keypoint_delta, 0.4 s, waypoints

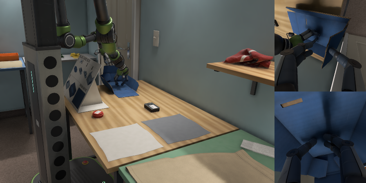R -121 515 1727, -20 93 31, -95 -11 -28, 17, tips 0 -18 146, 12 17 147, -12 17 146. L -208 379 1790, 40 87 -29, -37 45 81, 43, tips 0 32 145, 12 -27 146, -12 -27 146. Base. Camera 537, 1 32 95, 100 -3 0

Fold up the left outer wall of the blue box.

R500512497511503497490499491t500489503i500497500m500500501 L509520487512491476503492496t500494500i500504500m500504500 B500500500
